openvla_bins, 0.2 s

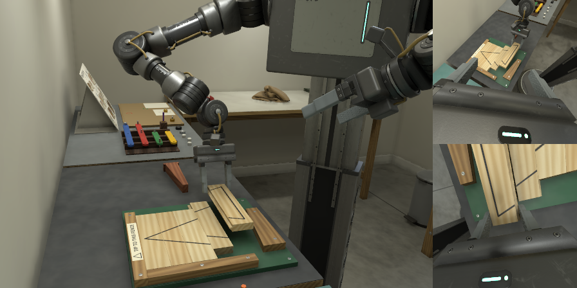R 1 123 1035, 6 100 -1, -96 6 -29, 57. L 206 -55 683, -64 36 68, 74 4 67, 110. Base. Camera 1361, 4 -95 -32

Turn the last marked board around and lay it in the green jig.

128 138 132 130 127 128 110 128 128 128 128 128 128 255 128 128 128
